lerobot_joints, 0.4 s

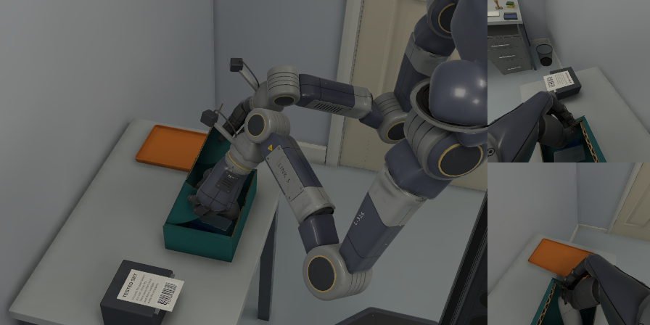R joints -5 17 -23 97 -23 -92 125, 521 -108 175, 55 35 -75, 10 -93 -36, 0, tips 16 36 125, 22 51 126, 4 51 124, -13 49 122, -28 49 109. L joints 24 30 -66 97 -7 -97 143, 521 103 175, 56 -34 -75, -10 -93 35, 0, tips 15 -36 124, 20 -51 125, 4 -51 124, -13 -50 121, -28 -49 109. Torso joints 651. Base. Camera 184 1006 1121, 19 -72 -66, -96 -26 1
{"right_j1.pos": -5.3, "right_j2.pos": 17.0, "right_j3.pos": -23.2, "right_j4.pos": 97.2, "right_j5.pos": -22.6, "right_j6.pos": -92.5, "right_j7.pos": 125.3, "right_grip.pos": 0, "right_thumb_x.pos": 16.0, "right_thumb_y.pos": 36.0, "right_thumb_z.pos": 124.7, "right_index_x.pos": 22.1, "right_index_y.pos": 50.6, "right_index_z.pos": 125.8, "right_middle_x.pos": 4.0, "right_middle_y.pos": 51.0, "right_middle_z.pos": 124.4, "right_ring_x.pos": -13.0, "right_ring_y.pos": 49.4, "right_ring_z.pos": 121.6, "right_little_x.pos": -27.5, "right_little_y.pos": 49.0, "right_little_z.pos": 109.1, "left_j1.pos": 23.7, "left_j2.pos": 29.6, "left_j3.pos": -66.1, "left_j4.pos": 96.7, "left_j5.pos": -6.8, "left_j6.pos": -97.3, "left_j7.pos": 142.6, "left_grip.pos": 0, "left_thumb_x.pos": 15.1, "left_thumb_y.pos": -36.0, "left_thumb_z.pos": 124.2, "left_index_x.pos": 20.5, "left_index_y.pos": -50.6, "left_index_z.pos": 125.3, "left_middle_x.pos": 3.8, "left_middle_y.pos": -51.4, "left_middle_z.pos": 124.0, "left_ring_x.pos": -12.6, "left_ring_y.pos": -50.1, "left_ring_z.pos": 120.9, "left_little_x.pos": -27.6, "left_little_y.pos": -48.6, "left_little_z.pos": 109.3, "t1.pos": 651.0, "forward.pos": 0.0, "left.pos": 0.0, "turn_left.pos": 0.0}

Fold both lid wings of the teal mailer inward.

{"right_j1.pos": -3.3, "right_j2.pos": 0.4, "right_j3.pos": -25.4, "right_j4.pos": 100.9, "right_j5.pos": -36.4, "right_j6.pos": -70.0, "right_j7.pos": 129.4, "right_grip.pos": 0, "right_thumb_x.pos": 17.9, "right_thumb_y.pos": 50.5, "right_thumb_z.pos": 120.1, "right_index_x.pos": 19.9, "right_index_y.pos": 42.4, "right_index_z.pos": 122.7, "right_middle_x.pos": 4.2, "right_middle_y.pos": 50.0, "right_middle_z.pos": 123.4, "right_ring_x.pos": -12.8, "right_ring_y.pos": 48.5, "right_ring_z.pos": 121.3, "right_little_x.pos": -27.4, "right_little_y.pos": 49.0, "right_little_z.pos": 109.1, "left_j1.pos": 55.2, "left_j2.pos": 10.0, "left_j3.pos": -93.0, "left_j4.pos": 100.5, "left_j5.pos": -31.6, "left_j6.pos": -75.7, "left_j7.pos": 139.1, "left_grip.pos": 0, "left_thumb_x.pos": 16.7, "left_thumb_y.pos": -48.2, "left_thumb_z.pos": 120.3, "left_index_x.pos": 20.5, "left_index_y.pos": -43.1, "left_index_z.pos": 123.1, "left_middle_x.pos": 4.0, "left_middle_y.pos": -49.9, "left_middle_z.pos": 123.5, "left_ring_x.pos": -12.4, "left_ring_y.pos": -49.0, "left_ring_z.pos": 120.4, "left_little_x.pos": -27.0, "left_little_y.pos": -48.9, "left_little_z.pos": 109.1, "t1.pos": 651.4, "forward.pos": 0.0, "left.pos": 0.0, "turn_left.pos": 0.0}
